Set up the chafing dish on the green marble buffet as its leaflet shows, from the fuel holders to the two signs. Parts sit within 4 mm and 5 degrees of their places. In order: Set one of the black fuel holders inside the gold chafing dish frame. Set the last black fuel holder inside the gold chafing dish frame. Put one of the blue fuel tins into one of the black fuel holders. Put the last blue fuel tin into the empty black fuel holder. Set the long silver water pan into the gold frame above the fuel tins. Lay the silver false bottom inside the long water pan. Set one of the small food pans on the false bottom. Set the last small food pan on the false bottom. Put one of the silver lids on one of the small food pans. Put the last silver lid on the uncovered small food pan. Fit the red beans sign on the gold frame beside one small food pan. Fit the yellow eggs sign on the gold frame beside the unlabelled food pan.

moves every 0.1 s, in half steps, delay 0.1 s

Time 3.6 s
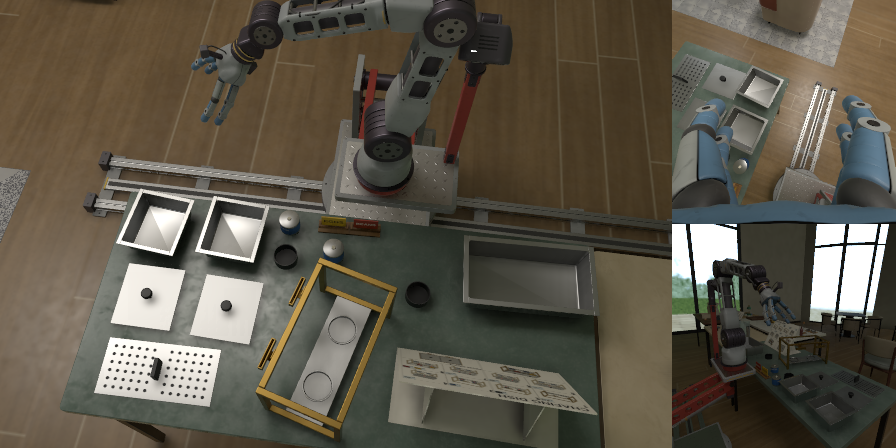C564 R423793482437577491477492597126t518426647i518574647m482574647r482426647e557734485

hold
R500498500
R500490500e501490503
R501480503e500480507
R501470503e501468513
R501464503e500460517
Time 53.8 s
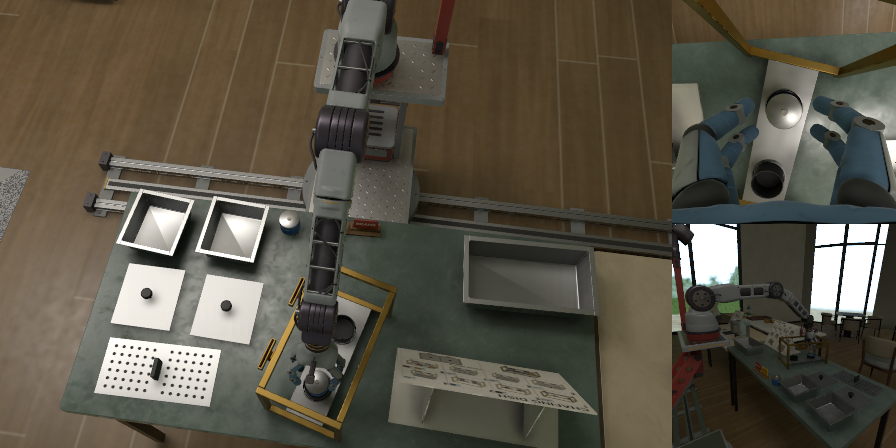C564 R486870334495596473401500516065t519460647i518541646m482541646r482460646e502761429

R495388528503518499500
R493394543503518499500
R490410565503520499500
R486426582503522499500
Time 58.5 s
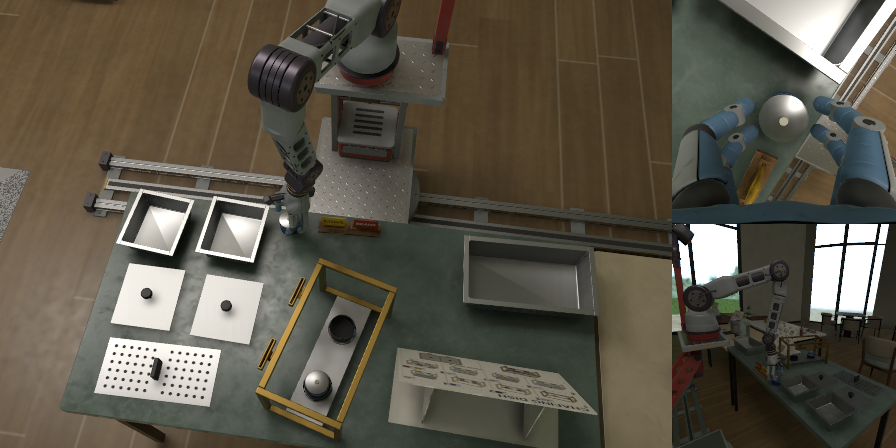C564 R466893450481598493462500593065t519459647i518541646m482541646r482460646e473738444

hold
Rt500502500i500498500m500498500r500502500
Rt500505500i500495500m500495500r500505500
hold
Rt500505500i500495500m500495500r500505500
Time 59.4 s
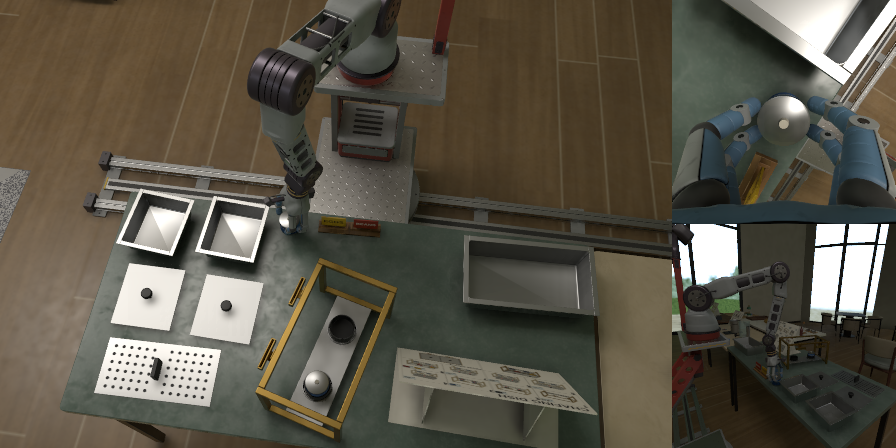C564 R466894450481598493462500593049t519468647i518533647m482533647r482467647e473739444

Rt500505500i500495500m500495500r500505500
Rt500503499i500496499m500496499r500503499
Rt500507498i500490498m500490498r500510498
Rt500511497i500484496m500483496r500516496
Rt500512497i500483496m500483496r500517496
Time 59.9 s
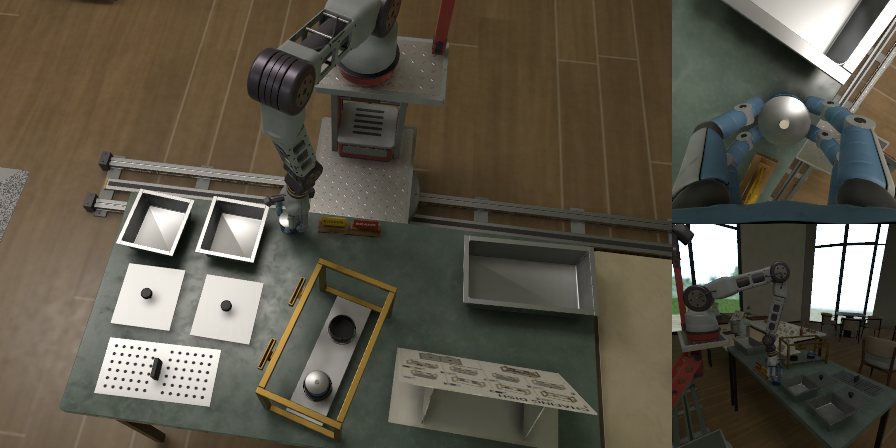C564 R466894450481598493462500593043t519471647i518530647m482530646r482470646e473739444

hold
hold
R500476500500498500500
R501450498500496500500
R502420494500492500500
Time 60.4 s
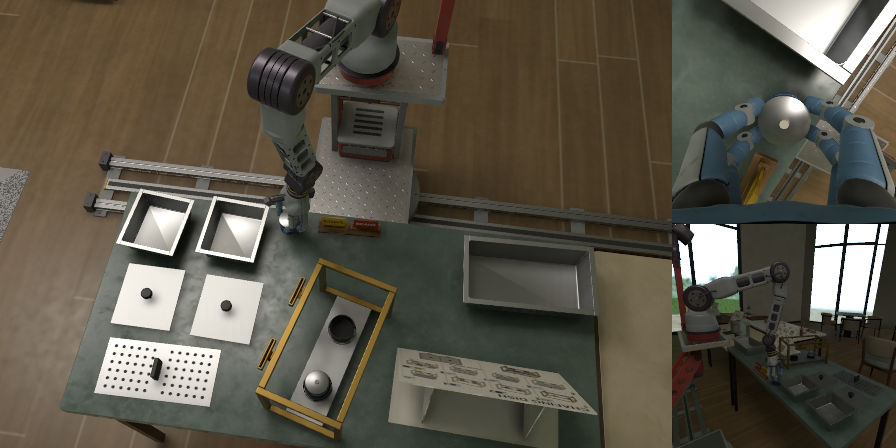C564 R466893450481598493462500593041t519472646i518529646m482529646r482471646e473737444

R506402487500490500500
R512390475498486499500
R521392461497484498500
R531402446494482494500
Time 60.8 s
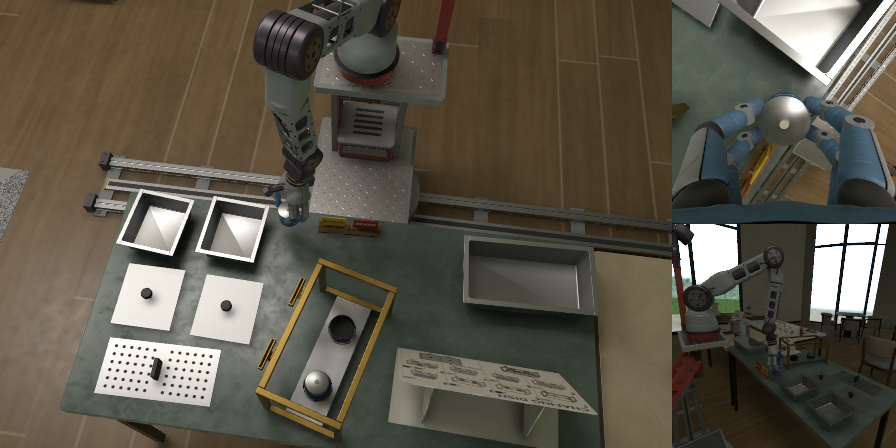C564 R467874447481598491456500590041t519472646i518529646m482529646r482471646e479718452

R541416436491482492500
R539436442492484490500
R537452455497488491500
R535462463499490490500
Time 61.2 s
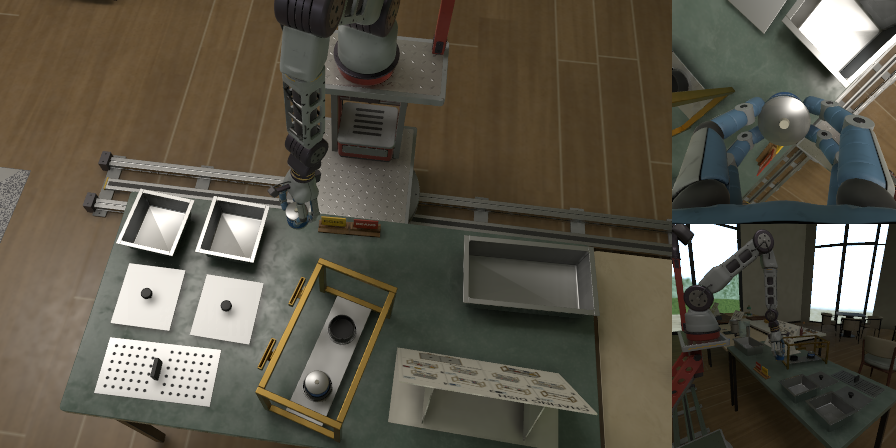C564 R475857436487598484445507584041t519472646i518529646m482529646r482471646e489702461

R532468466498492492500
R521476476501492496500
R511480483501494498500
R506482487503496499500
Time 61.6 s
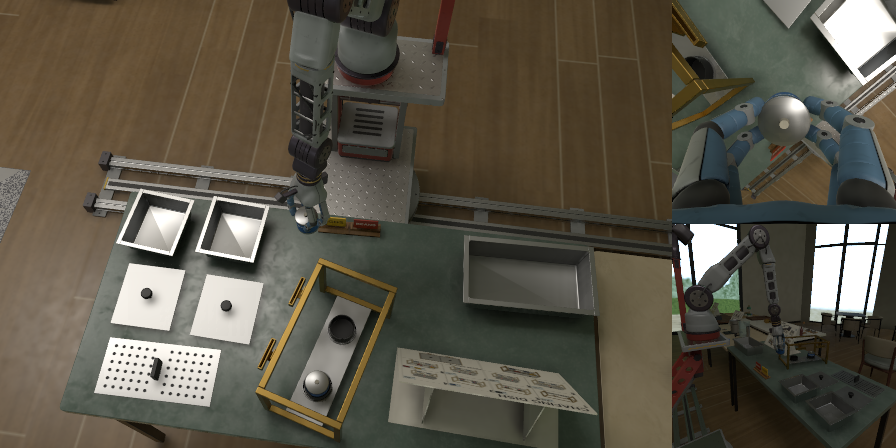C564 R481851430493598483441510580041t519472646i518529646m482529646r482471646e494698464

R507484486504496501500
R507484486
R508484484505496503500
R509470465503492509500
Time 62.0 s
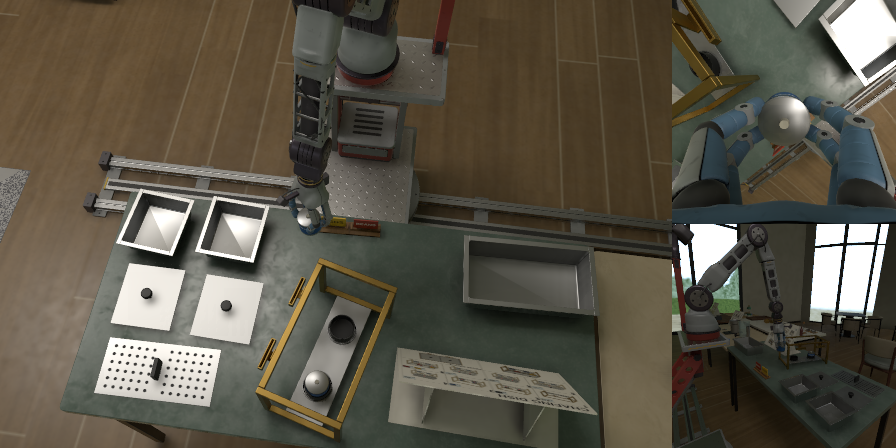C564 R482848427495599485438508578041t519472646i518529646m482529646r482471646e496696465

R509454433503486514500
R512446407502480516500
R522452396499478512500
R535466394497478508500
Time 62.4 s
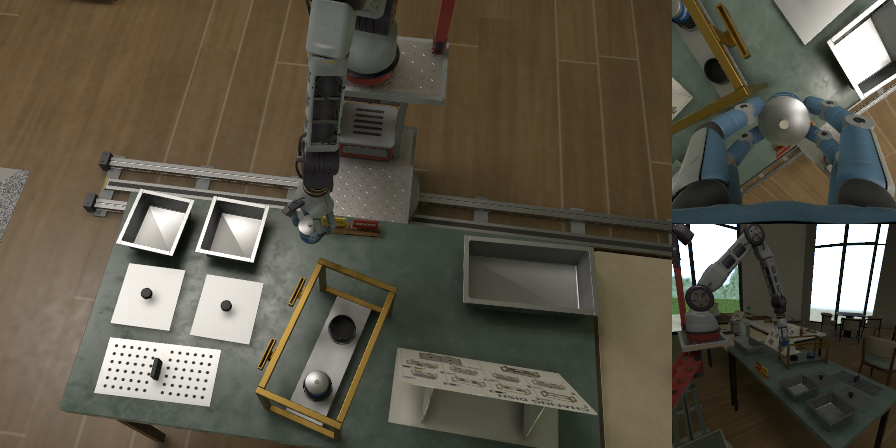C564 R483840415488598486431501573041t519472646i518529646m482529646r482471646e502694466

R543478394498480503500
R549496391500480500500
R550510394500478500500
R547534401498478499500
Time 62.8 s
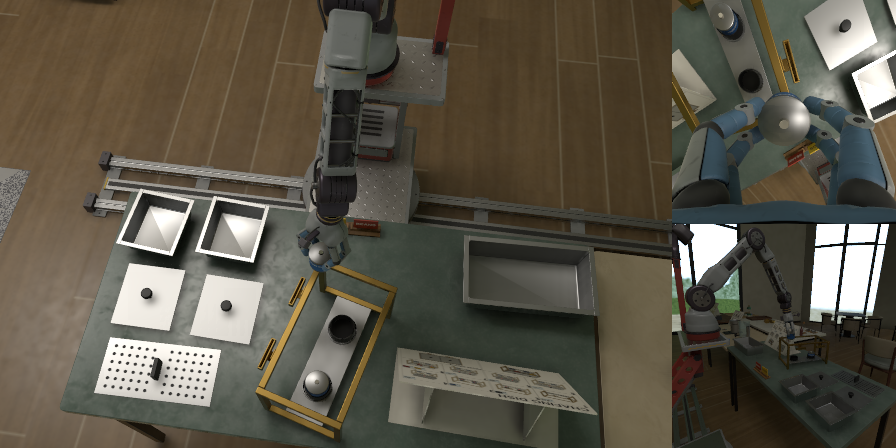C564 R491835394486598484421499562041t519472646i518529646m482529646r482471646e508698460

R541556410498480499500
R532582427498482499500
R524598446500484500500
R515610467498484499500
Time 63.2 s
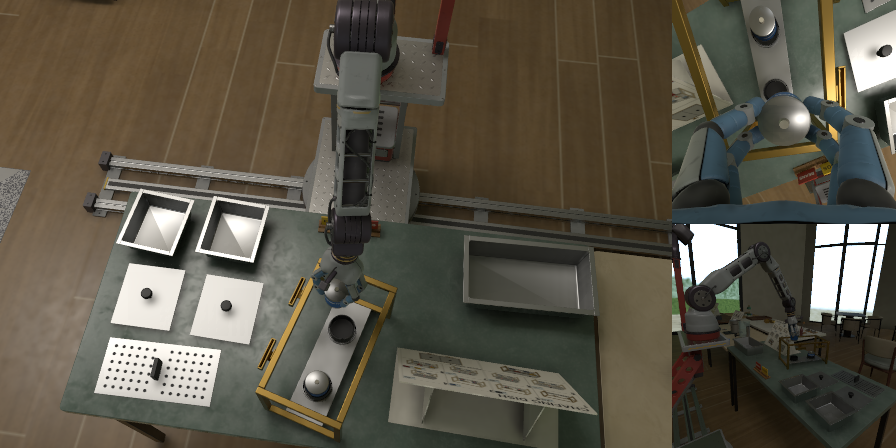C564 R500845375489598483413499550041t519472646i518529646m482529646r482471646e512712447

R509614480498486499500
R504602491497490501500
R502588497499492502500
R502566501
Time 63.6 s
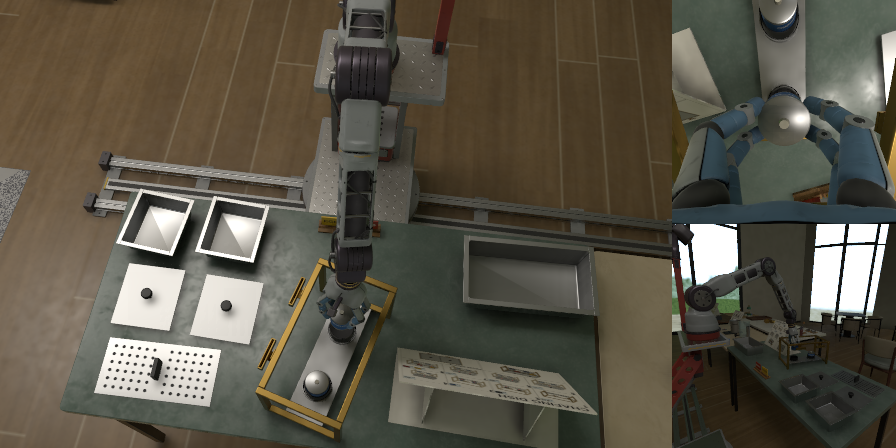C564 R502867370491598481409500541041t519472646i518529646m482529646r482471646e512729437

R499546502
R499524502
hold
hold
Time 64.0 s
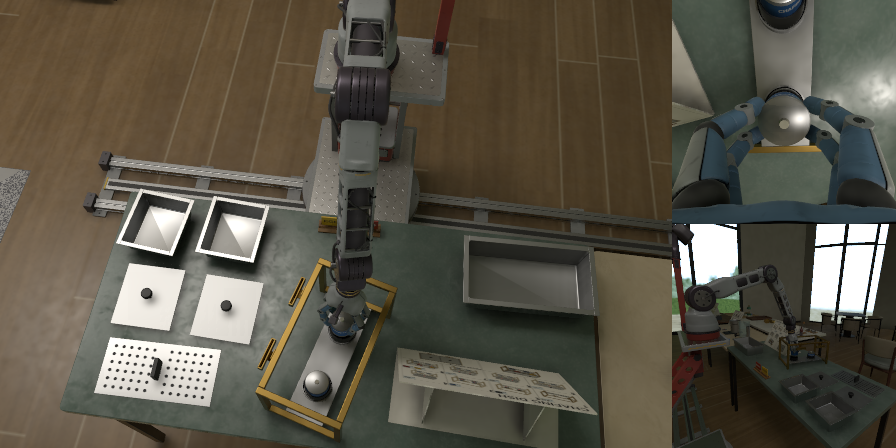C564 R502878370491598481408499540041t519472646i518529646m482529646r482471646e512737433

R500498500
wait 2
R500500500
R500504500501500498500
R499508502t499511497i501484496m501484496r501516496
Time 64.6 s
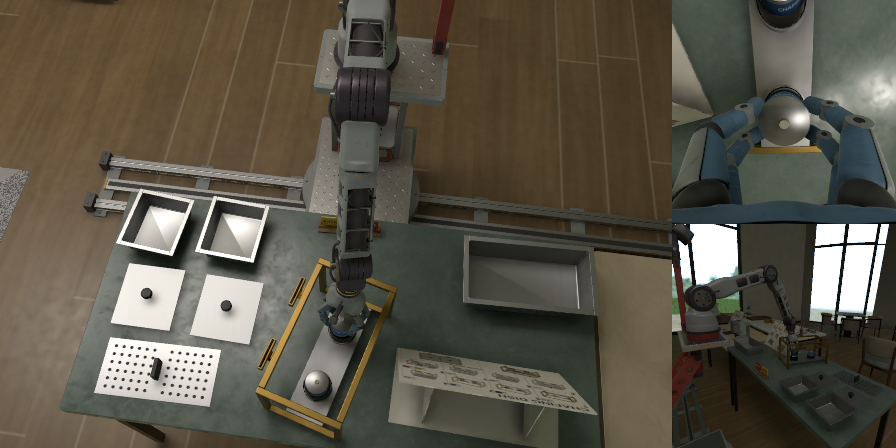C564 R502878370491598481408499540041t519472646i518529646m482529646r482471646e512737433

R499510502
R500510500i501484496m501484496r501516496
R500510500i501484496m501484496r501516496
R500510500i501484496m501484496r501516496
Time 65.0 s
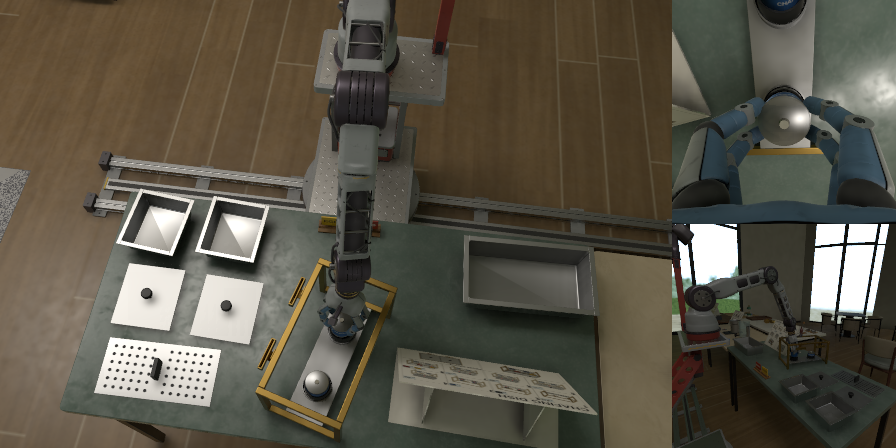C564 R502880370492598482408500540041t519472646i518529646m482529646r482471646e512739433

R500510500i501484496m501484496r501516496
R500512500i501484496m501484496r501516496
R500512500i501484496m501484496r501516496
R500510500i501484496m501484496r501516496
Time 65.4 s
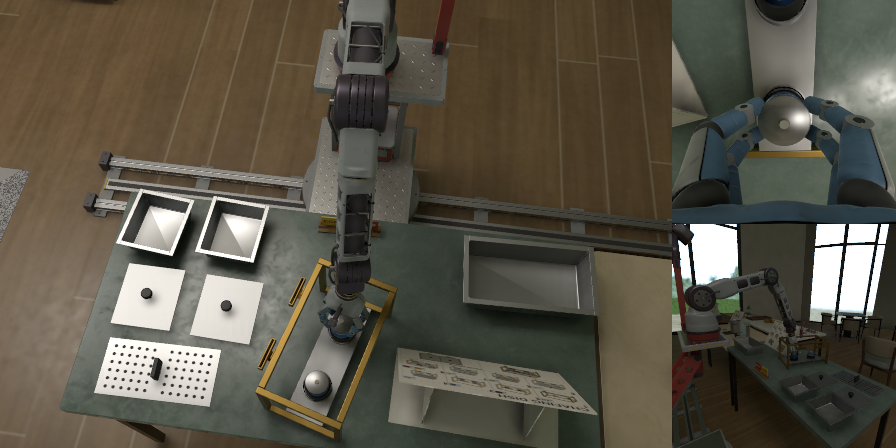C564 R502883370492598482408500540041t519472646i518529646m482529646r482471646e512741432

R500510500i501484496m501484496r501516496
R500510500i501484495m501484495r501516495
R500512500i501484495m501484495r501516495
R500512500i501484496m501484496r501516496
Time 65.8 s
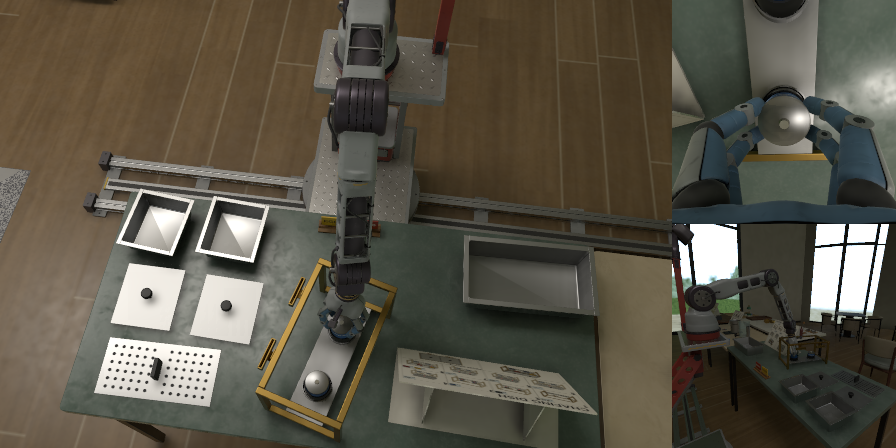C564 R502885370492598481408500540041t519472646i518529646m482529646r482471646e511743432

R500512500
R500510500
R500510500
R500510500
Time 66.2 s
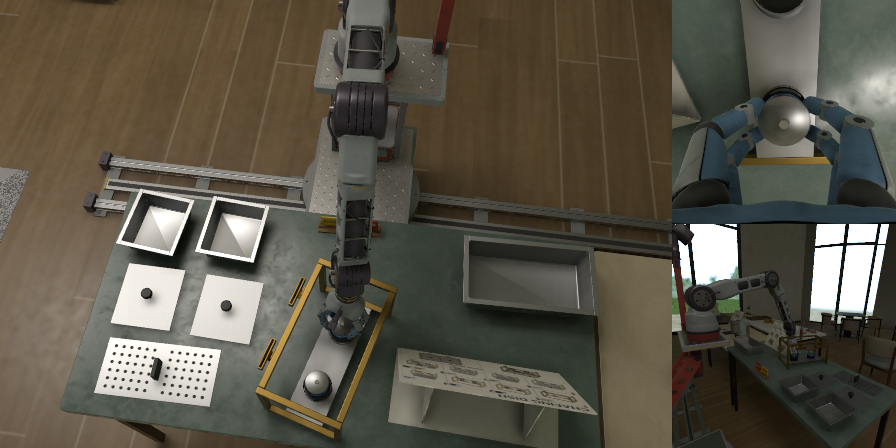C564 R502887370492598481408500540041t519472646i518529646m482529646r482471646e511745431

R500500500
hold
Ri501484496m501483496r501516496
hold
hold
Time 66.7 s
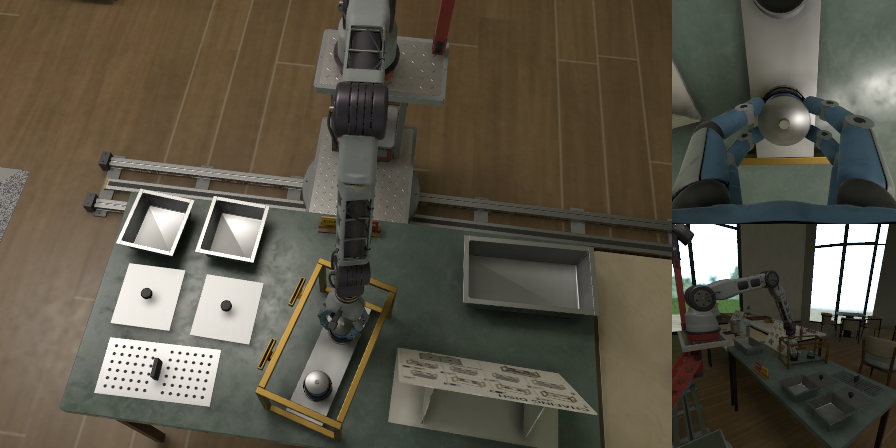C564 R502887370492598482408500540041t519472646i518529646m482529646r482471646e511745431

hold
Rt500505498i501492498m501492498r501508498
Rt500499500i500499500m500499500r500501500
Ri500501500m500501500r500499500
hold
Rt500499500i500501500m500501500r500499500
Ri500501500m500501500
Rt500495500i500505500m500505500r500495500
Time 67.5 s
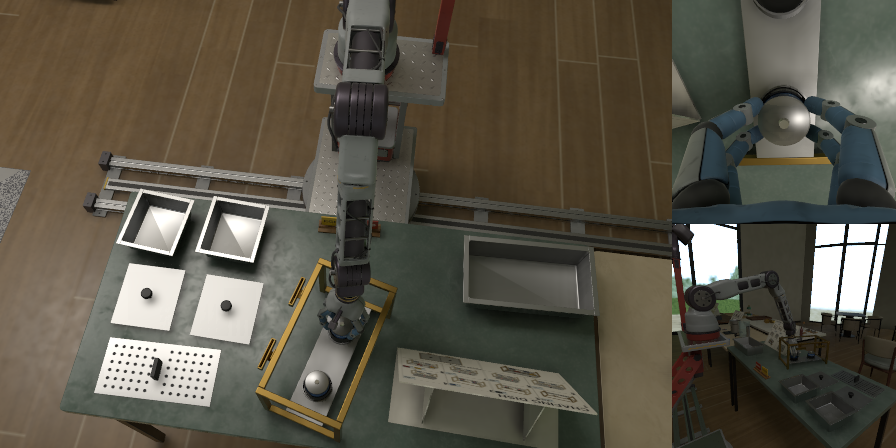C564 R502887370492598481408500540045t519470647i518531646m482531646r482469646e511745431

Rt500492500i500508500m500508500r500492500
Rt500494500i500506500m500506500r500494500
Ri500503500m500502500r500497500
hold
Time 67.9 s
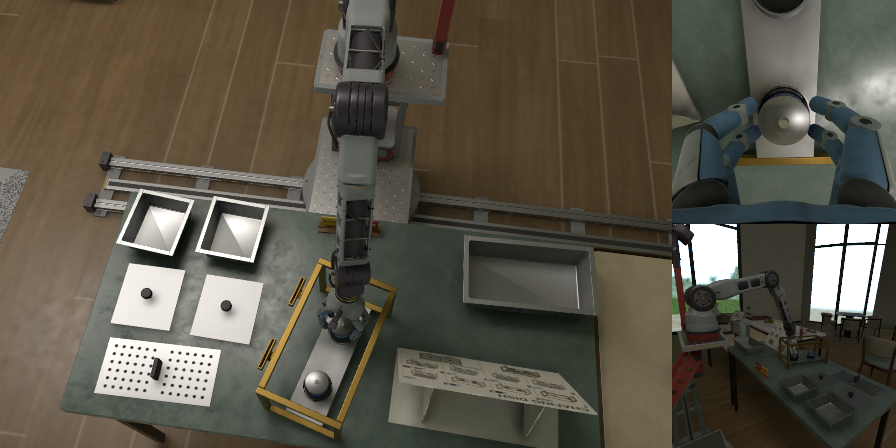C564 R502887370492598481408500540059t519463647i518537647m482538647r482463647e511745431

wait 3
R500478500
R500454500t500498500i500502500m500502500r500498500
R500424500t500496500i500504500m500504500r500496500
R501408503500496500500t500499500i500502500m500502500r500498500
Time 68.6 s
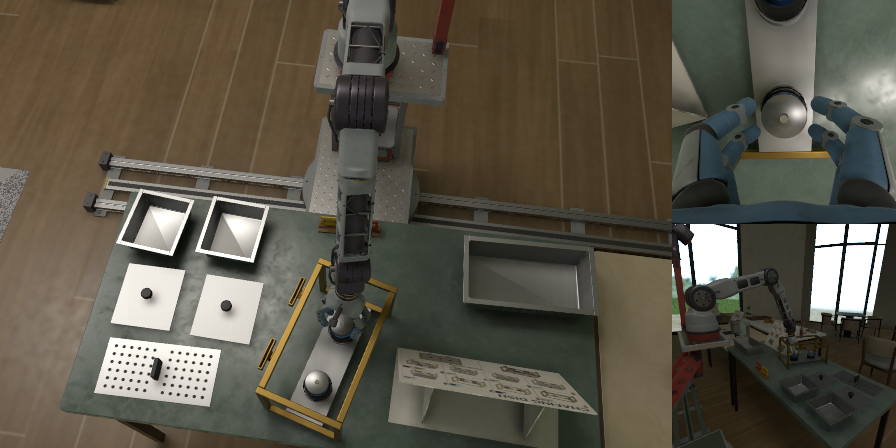C564 R502881370492598481408500540061t519461647i518539646m482538647r482462646e512741432

R502392504496486502500t500497500i500504500m500504500r500496500
R507390504492478504500t500499500i500502500m500502500r500498500
R520392509488472507500t500495500i500505500m500505500r500495500
R535398516487468508500t500499500i500501500m500502500r500499500
